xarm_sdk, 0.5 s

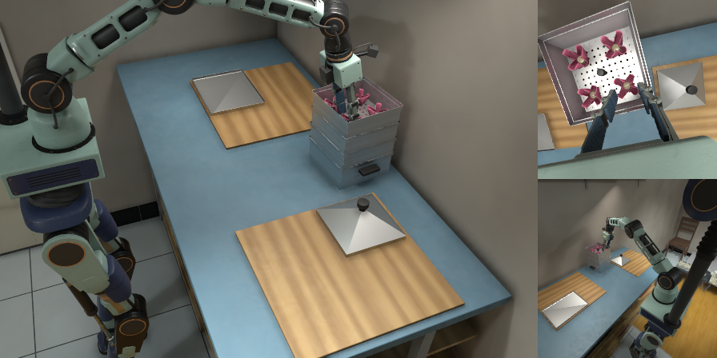R 727 -167 1077, 25 4 -97, 8 -100 -2, 46. Base. Camera 118 -1148 1822, 28 71 -65, 93 -37 0
arm.set_servo_cartesian([727.1, -167.3, 1077.3, -179.0, -14.4, 4.3])
arm.set_gripper_position(286)
base.move(0.0, 0.0, 0.0)

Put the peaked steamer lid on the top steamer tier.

arm.set_servo_cartesian([726.5, -170.5, 1122.0, -179.0, -14.4, 4.3])
arm.set_gripper_position(267)
base.move(-0.1, 0.1, 0.0)
